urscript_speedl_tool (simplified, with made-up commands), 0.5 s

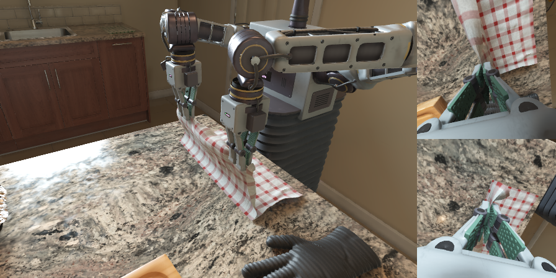R -54 354 745, 4 100 2, 85 -4 53, 3. L 82 354 511, 2 100 2, 87 -2 50, 3. Camera 493, 2 51 86, 100 -3 0

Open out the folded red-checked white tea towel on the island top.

right: speedl(in_tool([0.004, -0.200, 0.094, 0.00, 0.00, 0.00]), a=5)
right: rq_move(254)
left: speedl(in_tool([-0.003, -0.198, 0.097, 0.02, -0.01, -0.01]), a=5)
left: rq_move(254)
